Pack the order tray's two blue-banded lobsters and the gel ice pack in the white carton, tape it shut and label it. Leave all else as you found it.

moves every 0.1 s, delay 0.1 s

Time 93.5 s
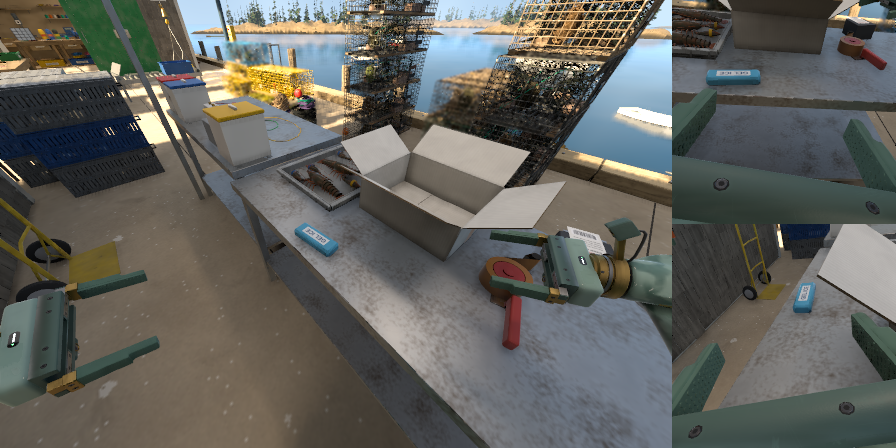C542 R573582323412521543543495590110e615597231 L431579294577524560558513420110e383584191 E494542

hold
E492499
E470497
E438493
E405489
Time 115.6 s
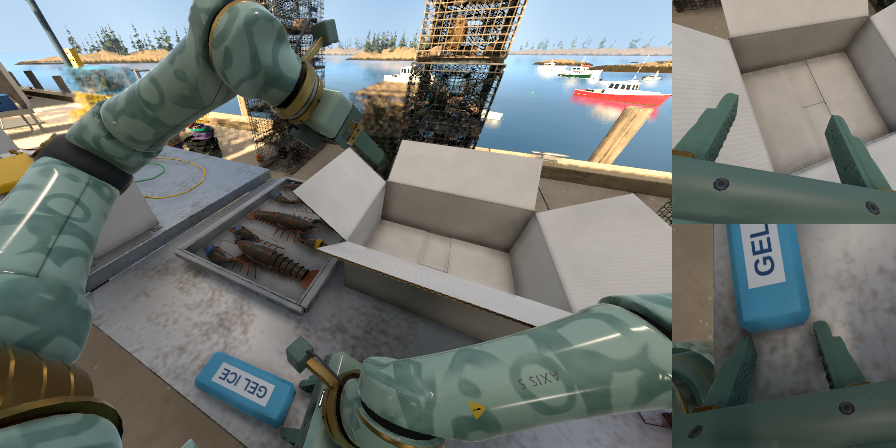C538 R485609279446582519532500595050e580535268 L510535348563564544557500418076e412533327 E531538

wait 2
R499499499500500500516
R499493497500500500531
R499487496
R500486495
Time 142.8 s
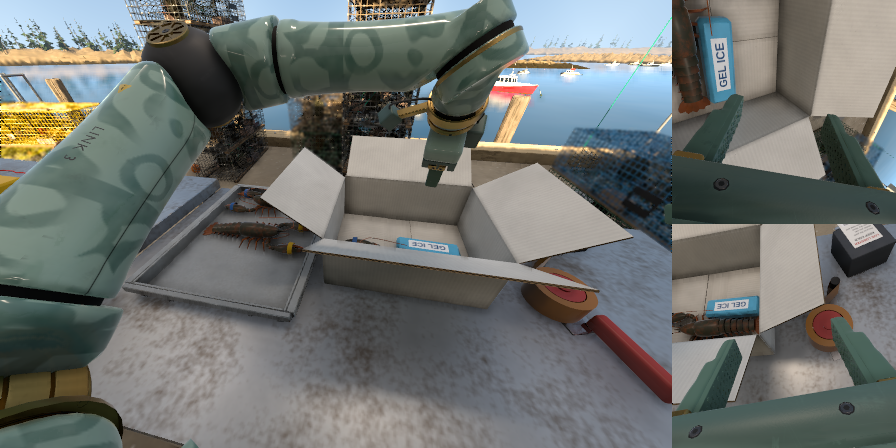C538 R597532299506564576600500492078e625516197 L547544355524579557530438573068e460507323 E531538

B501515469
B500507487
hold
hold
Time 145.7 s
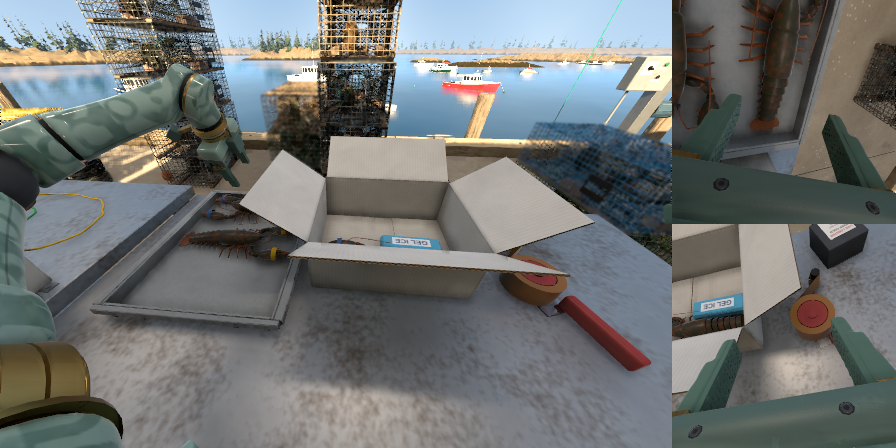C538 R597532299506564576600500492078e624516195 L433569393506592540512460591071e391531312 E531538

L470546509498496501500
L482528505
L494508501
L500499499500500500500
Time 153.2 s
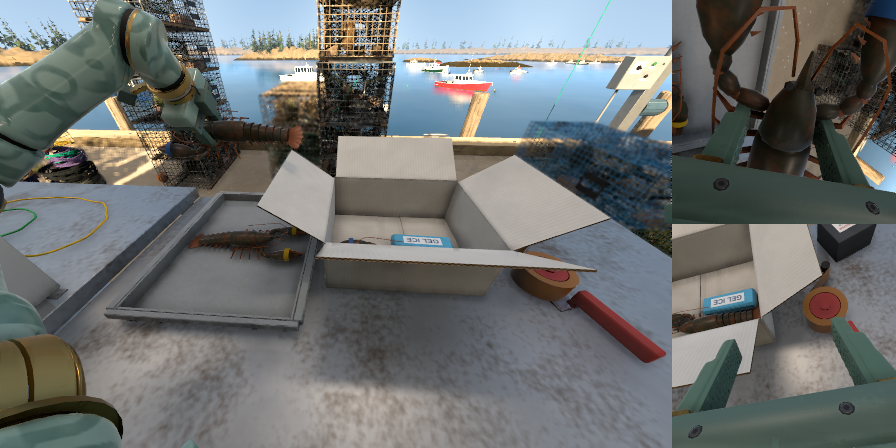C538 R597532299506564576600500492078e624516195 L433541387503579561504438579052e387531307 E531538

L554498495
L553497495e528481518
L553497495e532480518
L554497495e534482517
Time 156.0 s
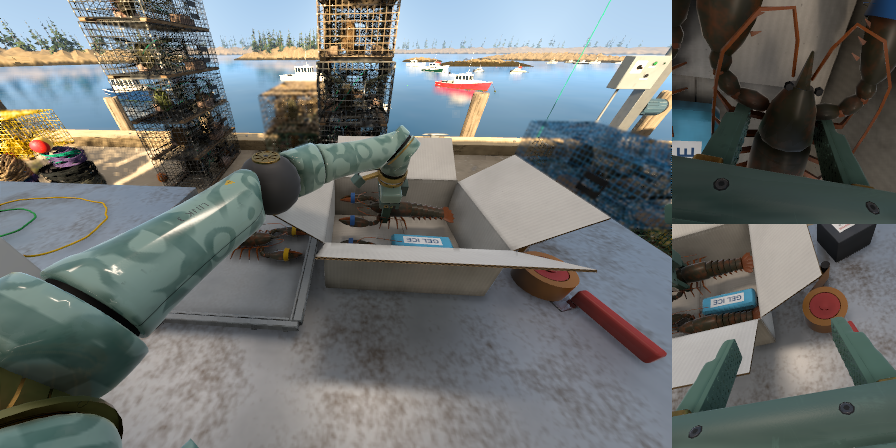C538 R597532299506564576600500492078e624516195 L533596387502597526506474596052e475541328 E531538

L500519499
L499517499
L499509499
L499504499500500500516
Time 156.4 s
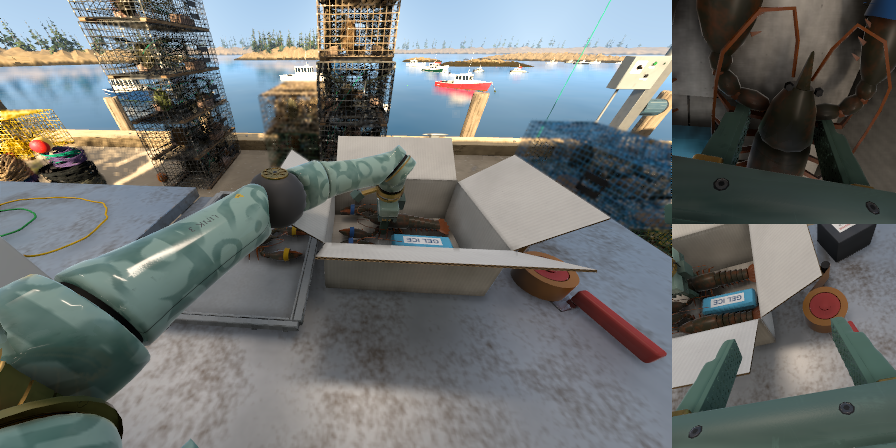C538 R597532299506564576600500492078e624516195 L533606387502597526506474596052e476547328 E531538

L499504500
hold
hold
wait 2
R511507518501494500483 L499481495
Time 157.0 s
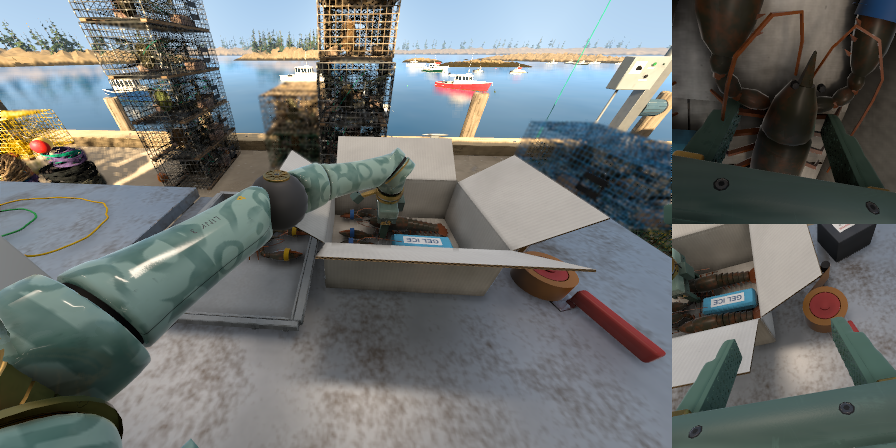C538 R597532299506564576600500492078e624516195 L533607387502597525506475597068e477547328 E531538

R523515536502489500468 L499459490
R528519543503487501500 L498449488502500500500
R528517542503487501485 L497449488503500500500
R528517541503487500500 L494448491507500500500
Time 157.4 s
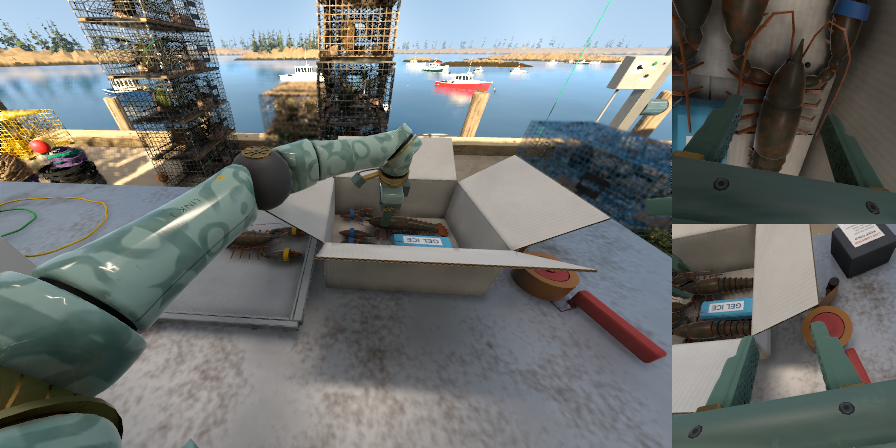C538 R606539314494563578600501507033e625521202 L533591383502596528506472596068e471539330 E531538

R528518542503487500484 L492447493510500500500
R528518542503487500500 L490448493512500499500
R528517542503487500485 L490449493513500499500
R524515536503489500500 L491456495511500500500
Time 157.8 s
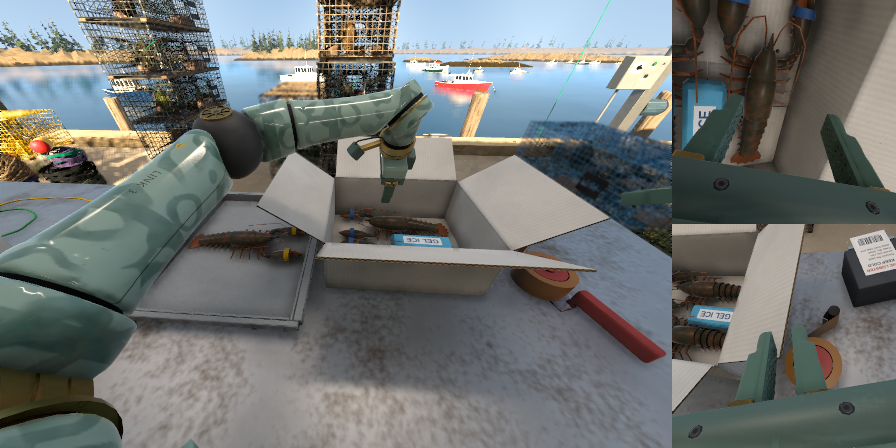C538 R619546332478560577596501527001e624528218 L530568380503590543506457590068e462526331 E531538

R520513530503491500500 L492462496509501500500
R518510526502493500500 L490465496509502500495
R510506516502496500500 L482464496512507503500
L474463497514514506493
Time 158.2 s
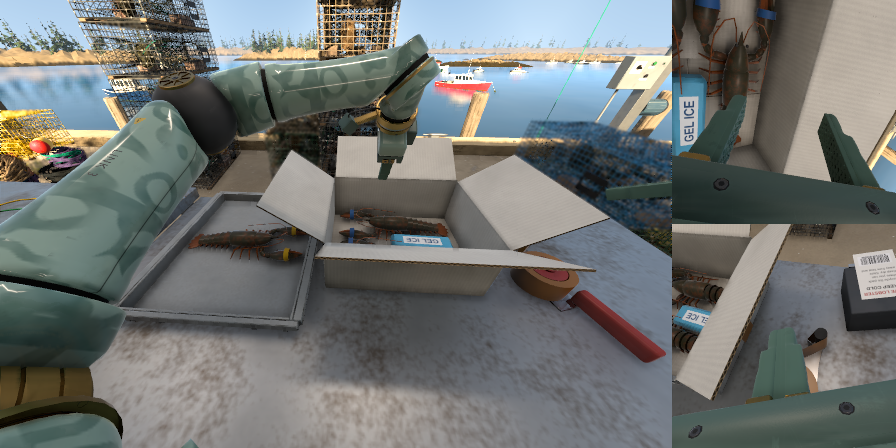C538 R627552344468558575592501539000e615533238 L526554379504584554507446584063e455517329 E531538

R500498500501500499500 L468471497513520509500e455485495
L464482499512524511493
L463490501511526512500
L463493501510527513493
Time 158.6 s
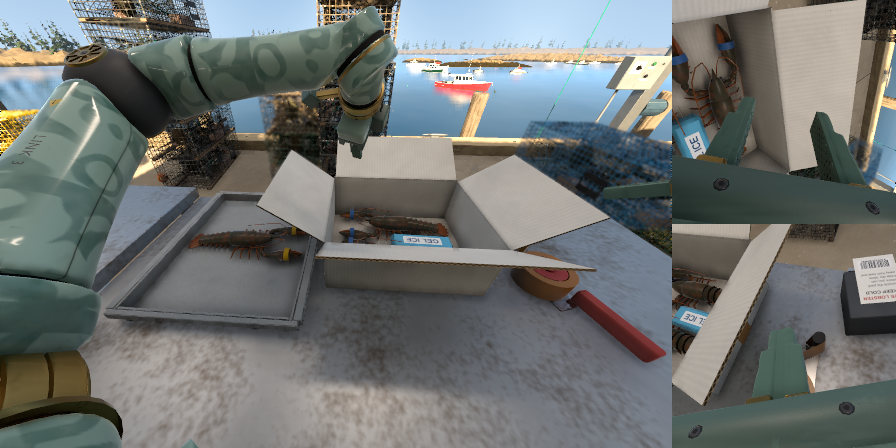C538 R628552345467557575592500540000e613533241 L513541378512572568536433565049e436511327 E531538

L463493500510527513500
R500499499 L463493500511527513493
L463493500511527513500
L463494500510527514493
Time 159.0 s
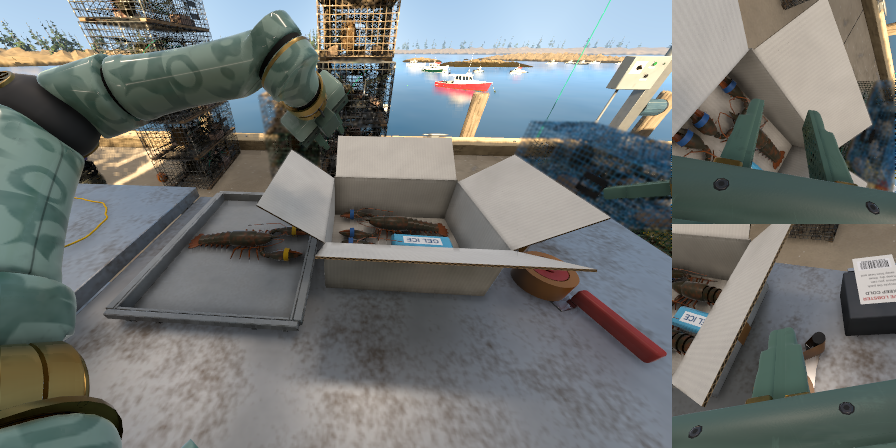C538 R628552345467557575592500540000e613533241 L495538378530564571573437527035e413516323 E531538

L464494499510526514500
L464494498510527513493
L464496498510527513500
L464499499511527513493
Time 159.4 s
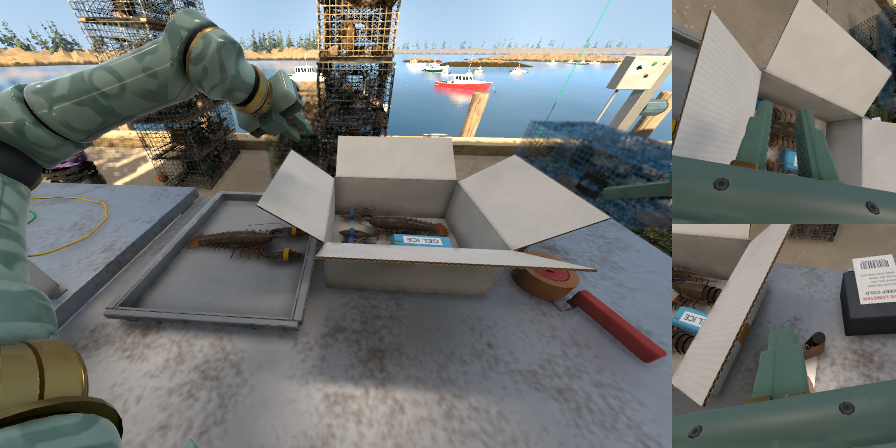C538 R628552345467557575592500540000e613533241 L479536377545561565587452485021e395525314 E531538

L467506498511527513500
L469512498511527514494
L471519498511527514500
L473525497510527513494
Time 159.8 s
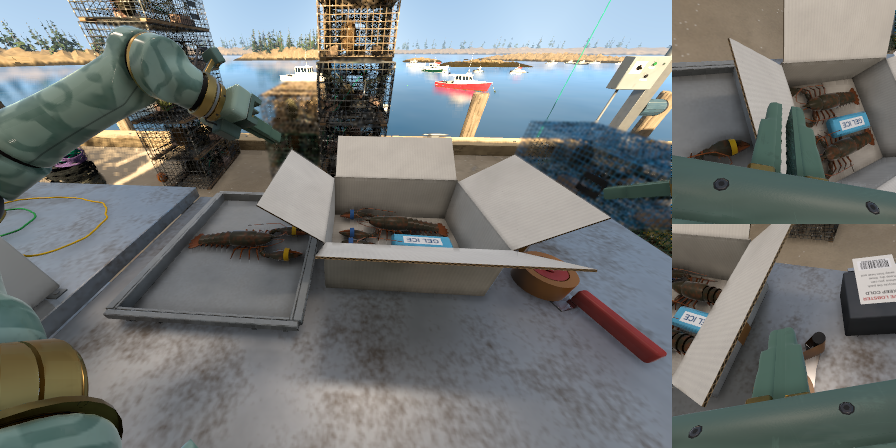C538 R628552345467557575592500540000e613533241 L465540377557562554579475444006e385535305 E531538

L474528497510527514500
L476528497510526513500
L485518498507517508500
L494506499
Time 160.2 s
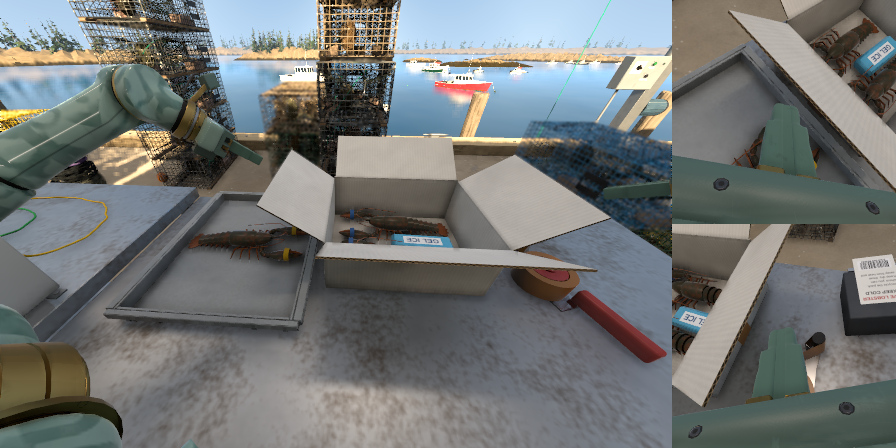C538 R628552345467557575592500540000e613533241 L455552375563566540555498416000e380540299 E531538

hold
L501499499500500501500
hold
R499501500 L501500500
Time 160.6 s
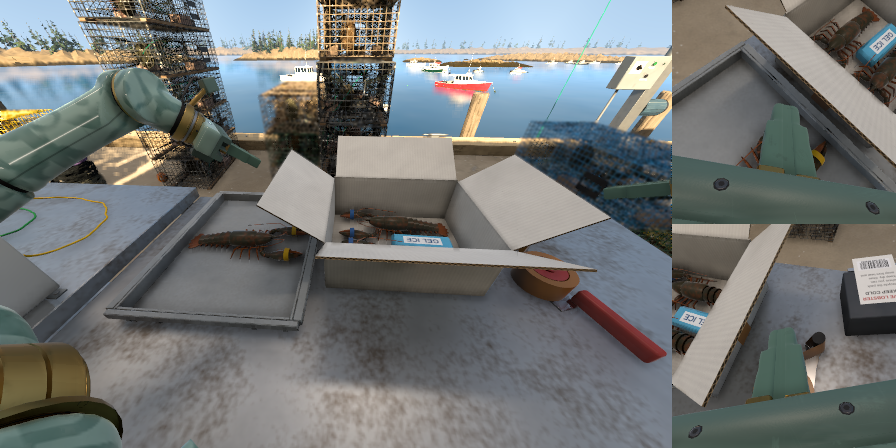C538 R628552345467557575592500540000e613533241 L454552375563567539553500415000e380541299 E531538

R494510500502498501500 L505511501500502499500
R488520501505497502500 L512524503501505498500
R483522503505496503500 L517528504501506498500
R480517504504496502500 L520524503501505498500
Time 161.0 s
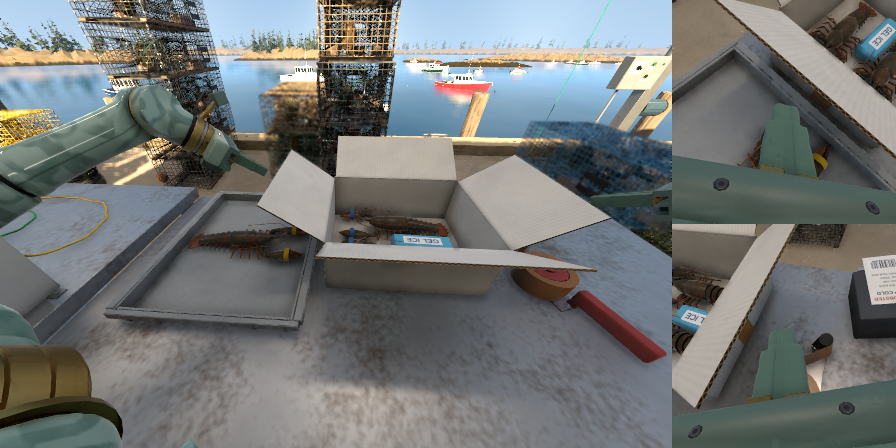C538 R624558346464553576590500543000e615537239 L458559376566566536548500412000e380541300 E531538

R476511505503496502500 L523515503501504499500
R474507505502497502500 L526506503501503500500
R474503505502497501500 L528501503501502500500e513489516
R475499505501497500500 L527498502500502499500e513488515
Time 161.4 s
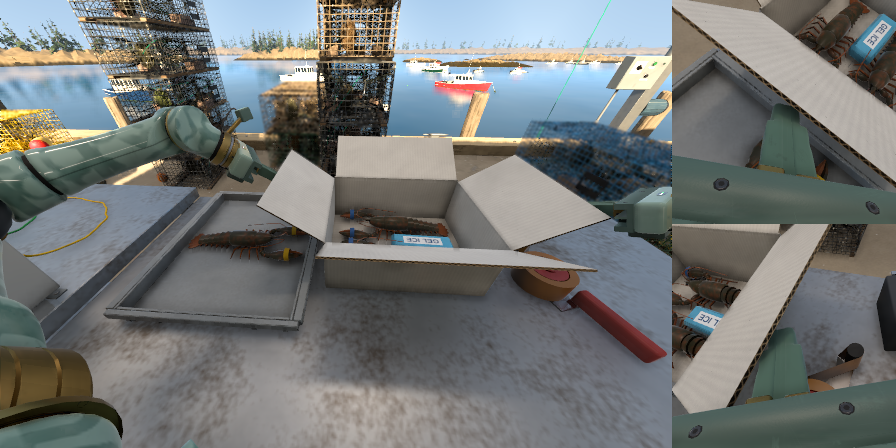C538 R614563349459549576588500547000e616543238 L469565378569565533543500410000e384539305 E531538

R475490503498498499500 L525489500500501500500e513487514
R471486504495499497500 L524481499500500501500e514487513
R470482505494500496500e496489503 L525479499e515486512
R470482505494501495500e495476507 L527481498499500501500
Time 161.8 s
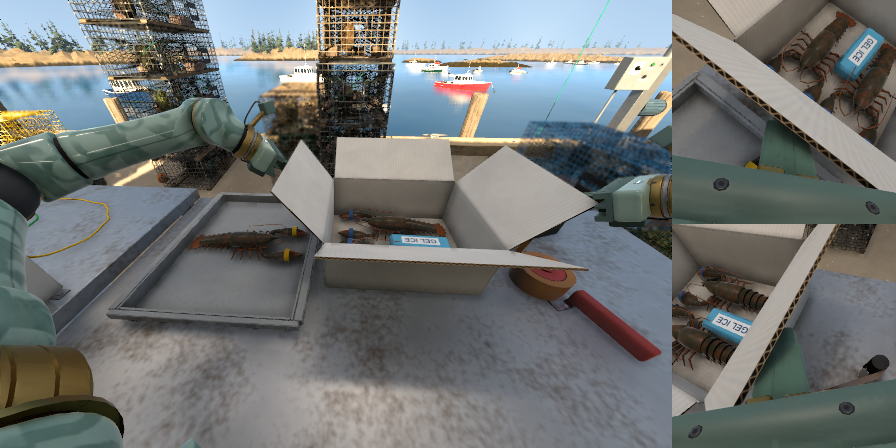C538 R604558350458553573587501550000e615540240 L480561379569565532542500409000e390535311 E531538

R469486505494501496500 L529483498
R466488503494502496500 L531486498
R466492501494503497500 L531493497500500500500
R465494502495503497500 L533498496500500501500
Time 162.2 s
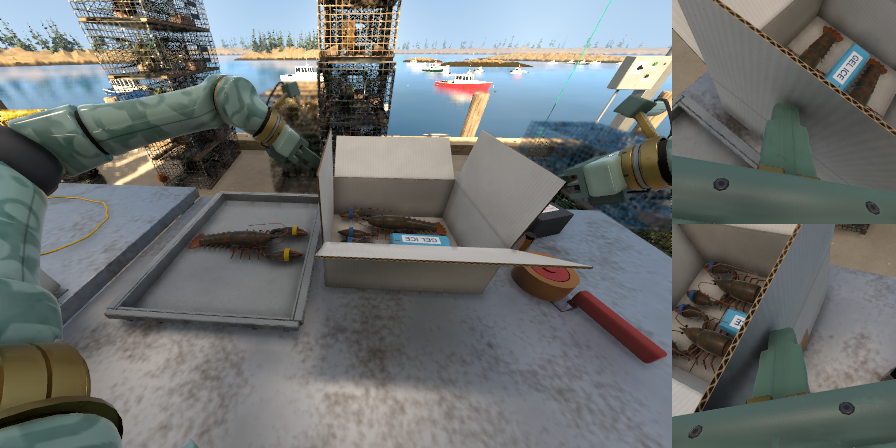C538 R592552351462561569588500548000e612530242 L491554378568567531542500409000e398528317 E531538

R466500501495503497500 L533503497
R467506501495503497500 L532507497
R469511501495504498500 L529512497500500501500e523494510
R469515501495505498500 L528516497499501501500e522495510
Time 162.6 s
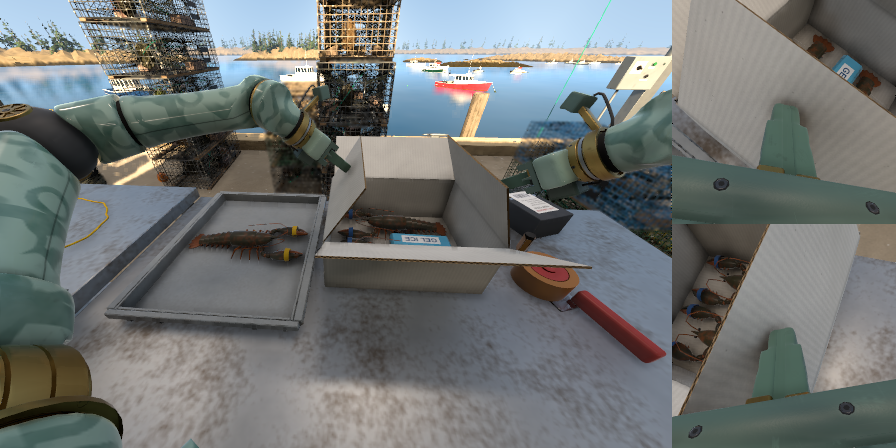C538 R576554352469569565590500543000e608524245 L507557377567568531542500409000e407524322 E531538

R471519500496505498500 L525521497499501501500
R474523500496506499500 L522525497
R478528500496508499500 L518528498500500501500
R480531500495508499500 L514530498
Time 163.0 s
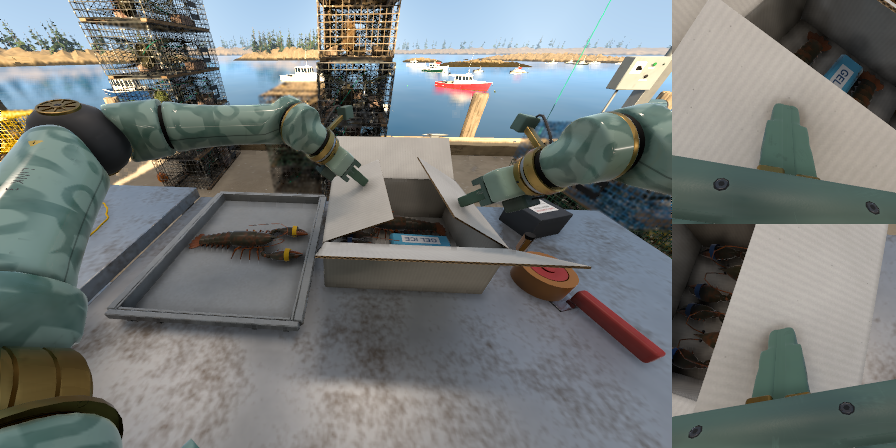C538 R565563353478574563594500534000e603522250 L518566377565569530542500409000e416524327 E531538

R483532500494509499500 L510532498499500501500
R486532500493510499500 L506532499
R491521500496506499500 L502522499
R497509499 L499509500
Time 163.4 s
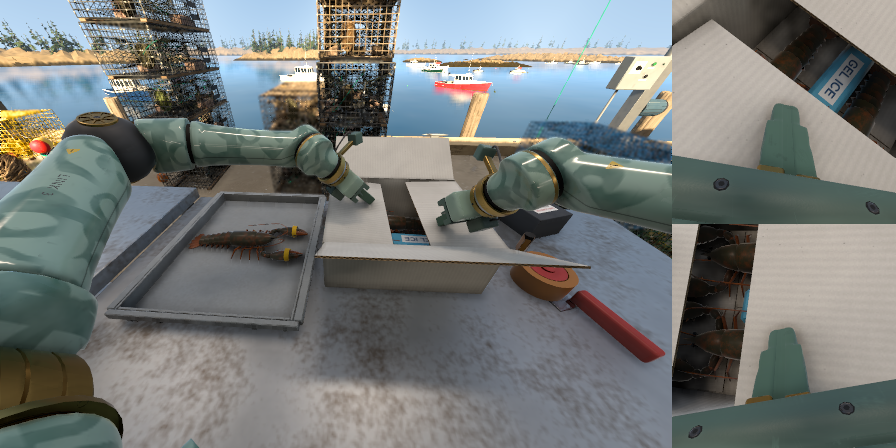C538 R559574353486579560598500522000e596522256 L522577376565570530542500409000e421528329 E531538

R500502499499500500500
hold
hold
R497500500500500500533
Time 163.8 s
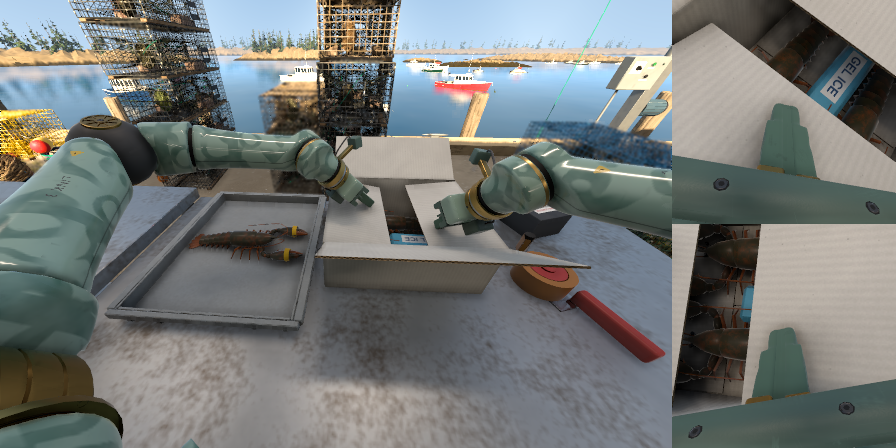C538 R558576353488580559598500521000e595523257 L522580376565570530542500409000e422529330 E531538

R494500502500500500540
R492500503500499500540
R492500503500499500540
R484500503500500500540
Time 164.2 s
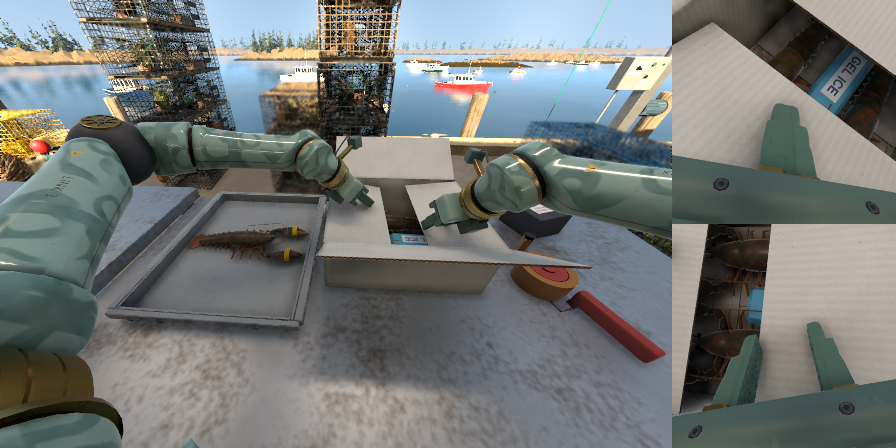C538 R555576354487580559598500521054e594523258 L522580376565570530542500409000e422529330 E531538

R478501503500500500540
R475501502500500500530
R479501501
R479502501e488496505
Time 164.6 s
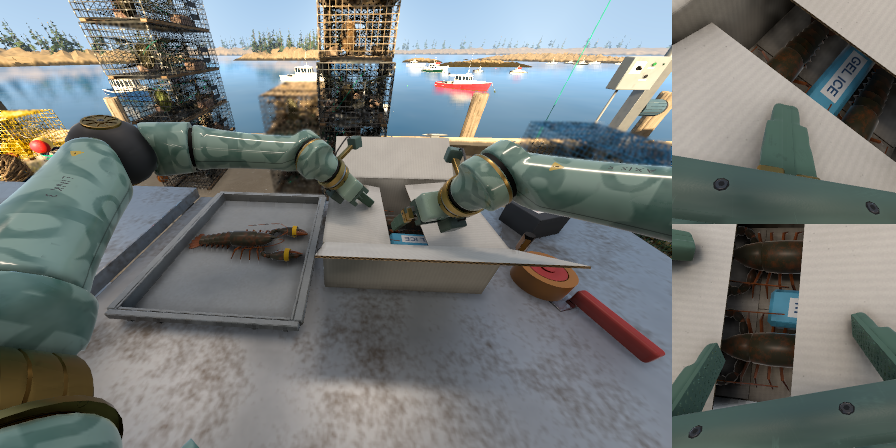C538 R546576355488580559598499521110e589522261 L522580376565570530542500409000e421529330 E531538

R480502500 L497498501
R487500500 L483485507501499498500
R495500500500499501500 L469471513502497496500
L461467517503497495500e466497485
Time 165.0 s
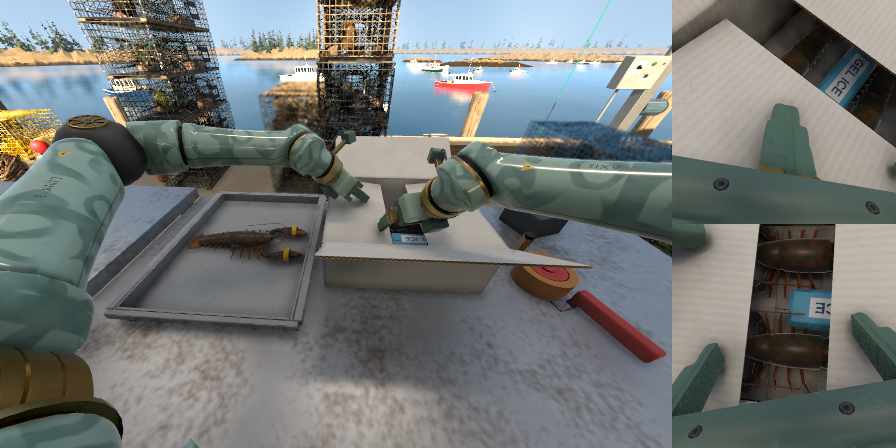C538 R540577355488580559598499521110e584520263 L517575378565569531543500410000e419529328 E531538

L459471519503496494500e468502485
L457484523504495493500e469510485
L454497526504495492500e471515485
L454504527504495492500
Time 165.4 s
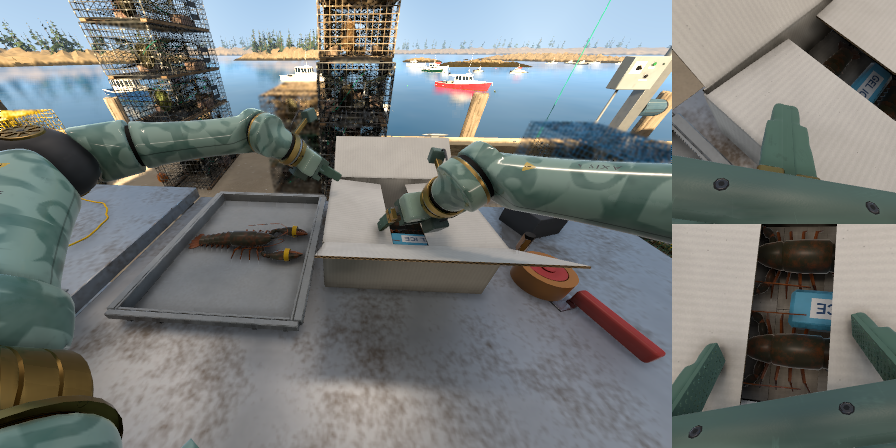C538 R540577355488580559598500521110e584521263 L498566387570560539549500413000e405530322 E531538

L457506530505494491500
L473509538507494490500
L489511546509494488500
R500501500 L503513550510493487500
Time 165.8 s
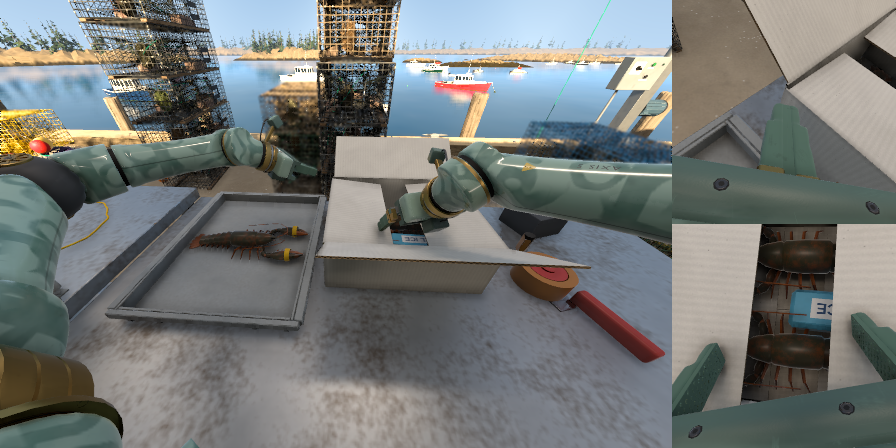C538 R540577355487580559598500521110e585521263 L484569403574546550556500417000e398538318 E531538

L511513550511493486500
L517509544511495486500
L520506538511497486500
L525501530510499486500
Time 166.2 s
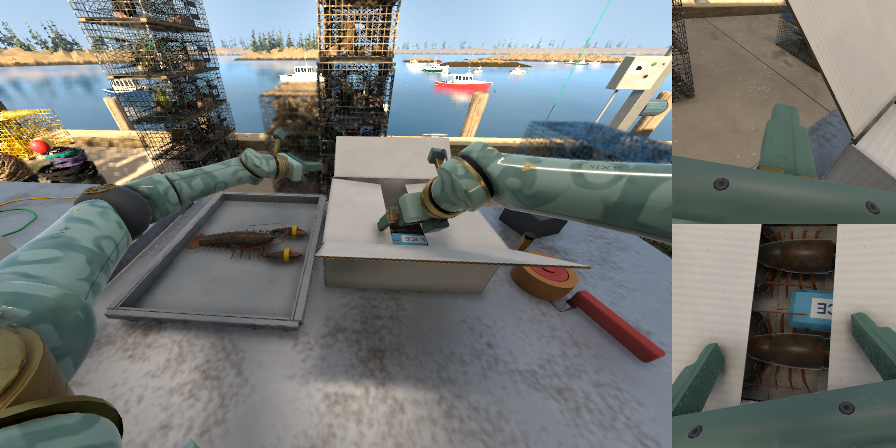C538 R540577355487580559598500521110e584521263 L488573423577522561562501421000e410552325 E531538

L529498521509500487500
L533495510
L532490501502501498500
L521478493499504501500
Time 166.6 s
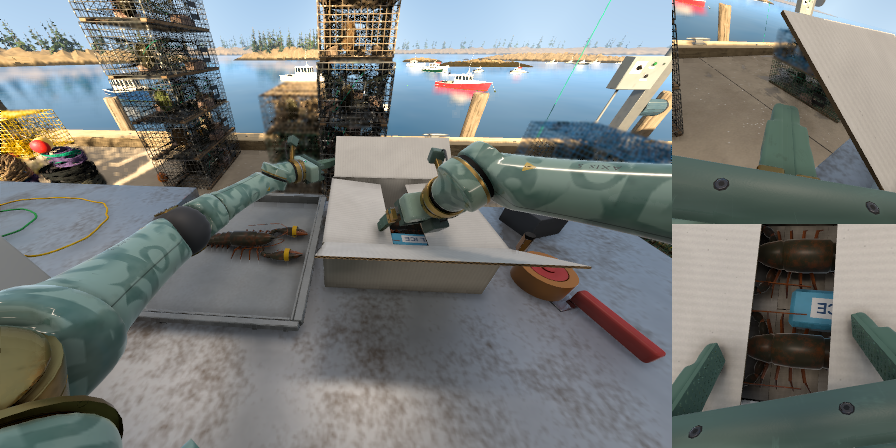C538 R540577355487580559598500521110e584521263 L500572431578505562562500421000e430565329 E531538

L508471487497507504500
L501471481495510507500
L501475476494512510500
L502481472493511512500
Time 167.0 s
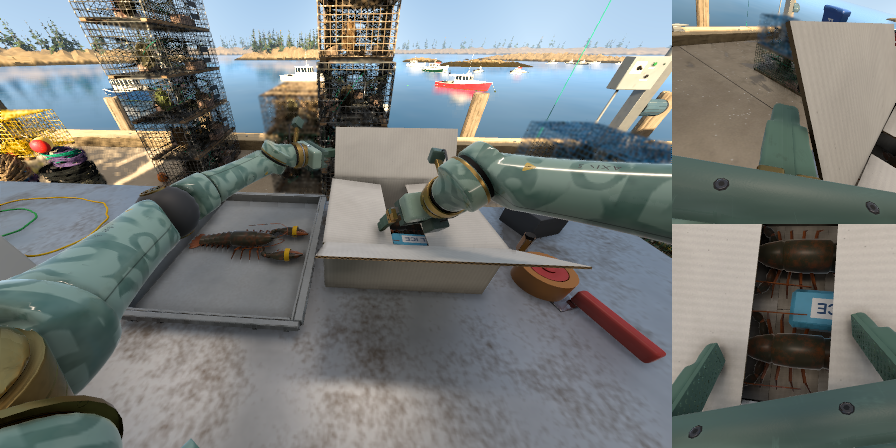C538 R540577355487580559598500521110e585521262 L504562425584514552553500415000e427556331 E531538

L502487469493510514500
L503493465493510515500e485468497
L504497462493508516500
L504501461493506515500
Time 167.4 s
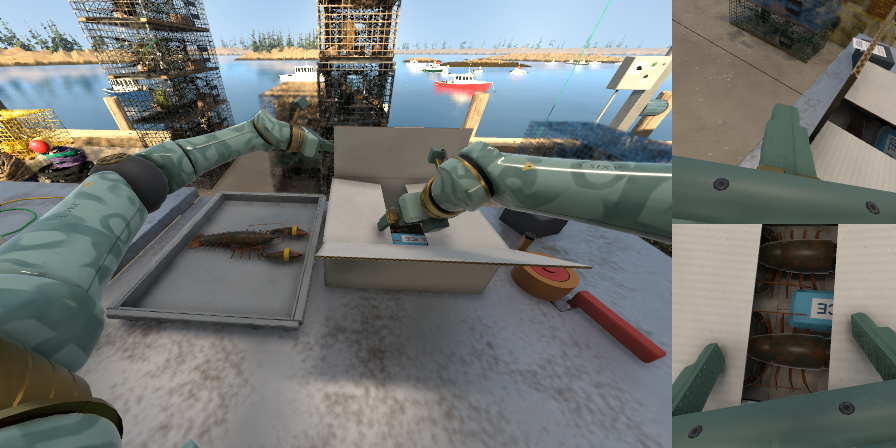C538 R540577355487580559598500521110e584520262 L504557412585537537540501408000e420542330 E531538

L504502460493504515500
L504506462494502514500
L505509465495501512500
L505517469495501511500
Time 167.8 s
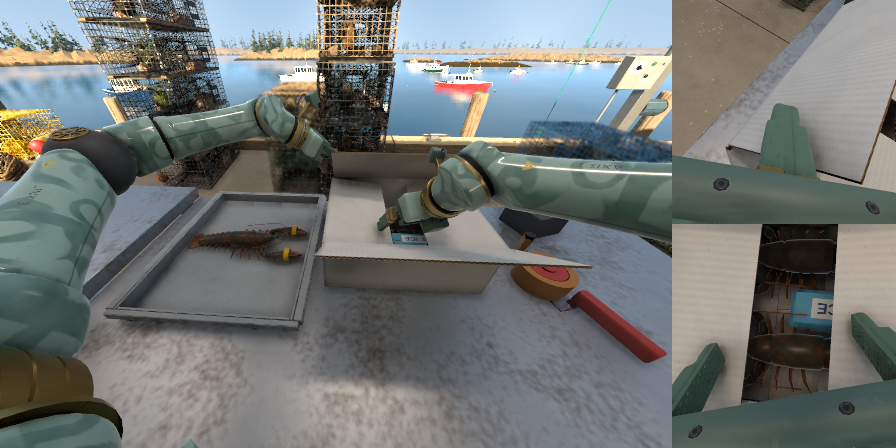C538 R540576355487580559598500521110e584520263 L505559397578555530536500407000e414532327 E531538

L505525475496501511500
L505532483496502509500
L505534490496503507500
L504524496498503504500
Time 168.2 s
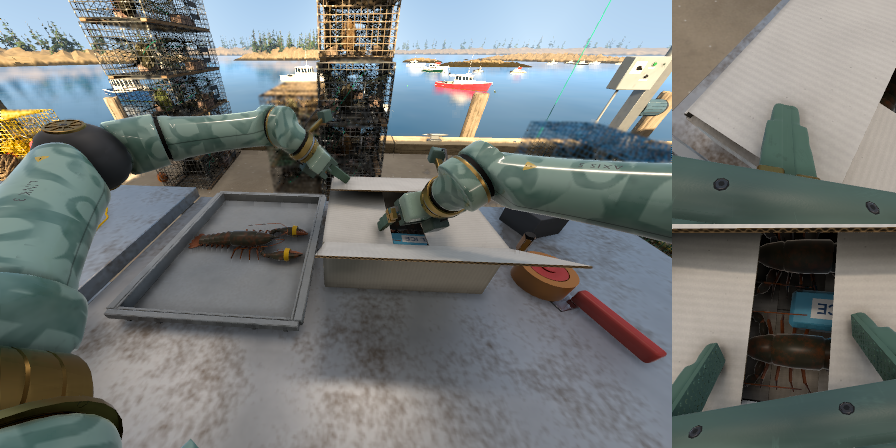C538 R540576355487580559598500521110e585520263 L506568388569568527536501407000e413529327 E531538

L502510499
hold
hold
R515484498502497501460
R529468495505494502460
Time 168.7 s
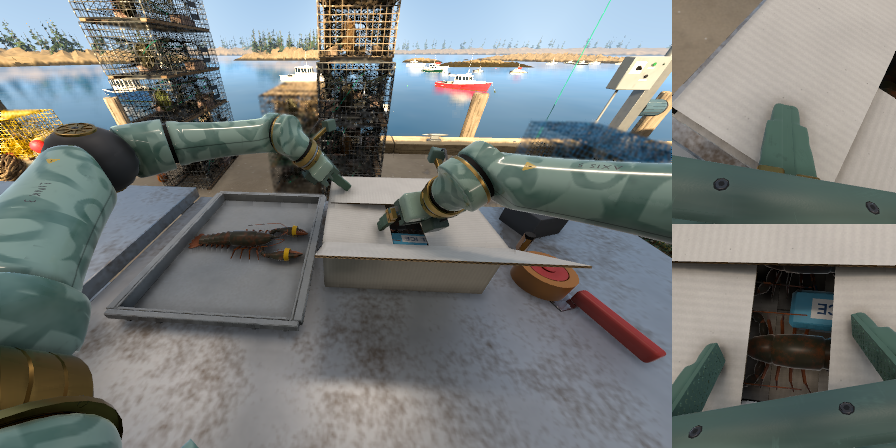C538 R540576355487580559598500521110e584520263 L507574387567570524533501406000e415531327 E531538

R540463492506493502460
R542468490506492502460
R546476486506490502460
R551484482505489503470
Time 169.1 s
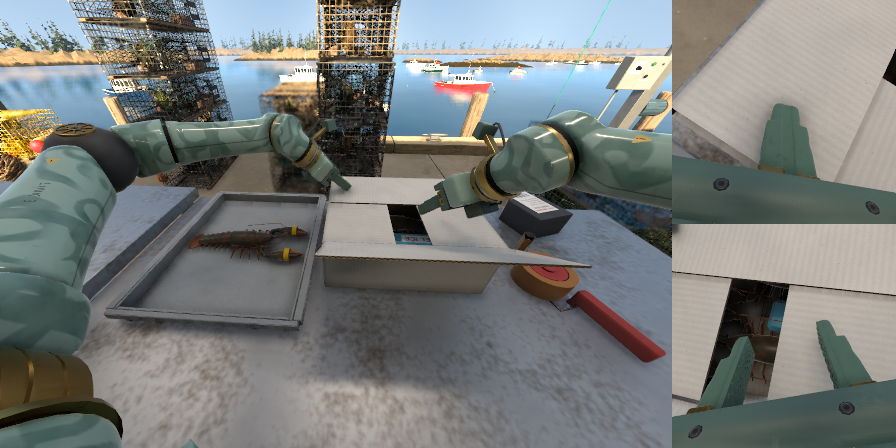C538 R555563352479574564595500532040e599518252 L507573387567570524533500406000e415531327 E531538

R553487481505488503500
R553488481505488503497
R553489480505488503500
R550491478506488503495
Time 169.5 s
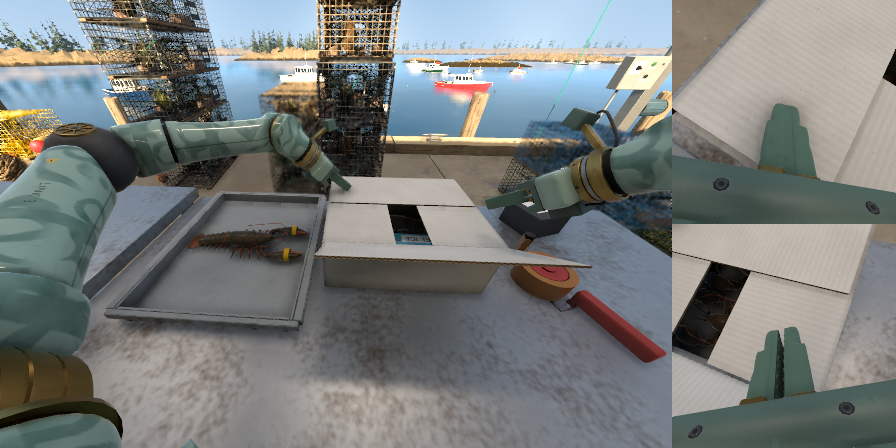C538 R578556343464568565588501547003e613526238 L507573387567570524533500406000e415531327 E531538

R541498469506488504500
R528508459507488504500
R512519452507489505500
R498525449506491505500
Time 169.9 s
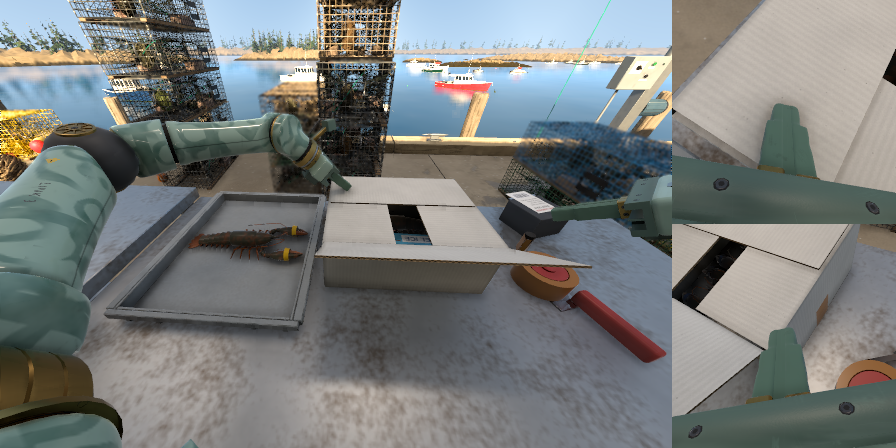C538 R596556330449559563578500562000e622535224 L507573387567570524533500406000e415531327 E531538

R490527449506491505500e511521450
R484524454505492505500
R472512472503494504500
R461499492
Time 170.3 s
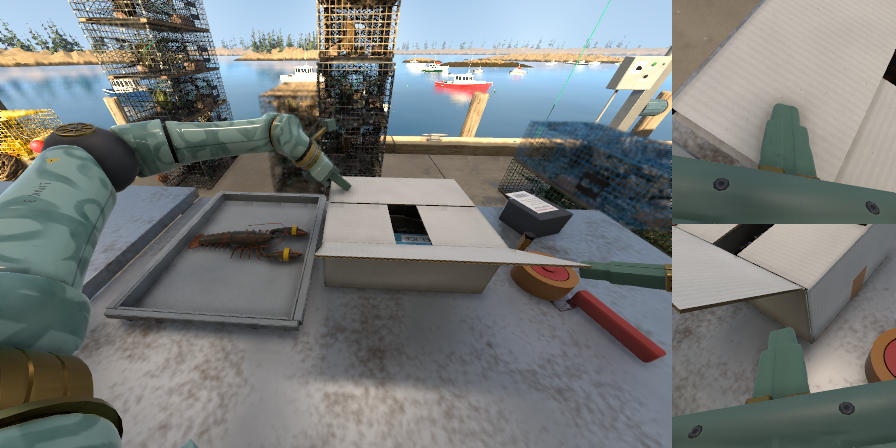C538 R594565311439550562571499571000e628544203 L507573387567570524533500406000e415531328 E531538

R456493505500498501500
R458490509
R464486513
R471483516500500499500
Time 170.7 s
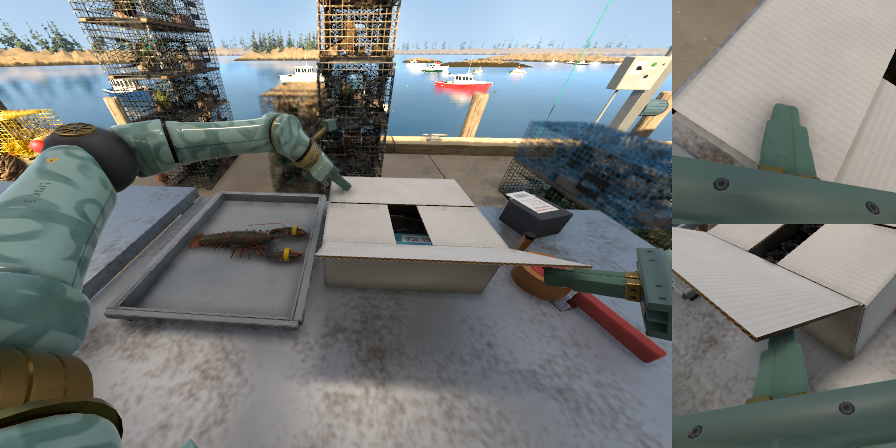C538 R576565308435547560568500574000e628544205 L507573387567570524533500406000e415531328 E531538

R483480520499500498500
R494478524498500498500
R500480527498501498500e491481528
R501484530498501497500e490484527
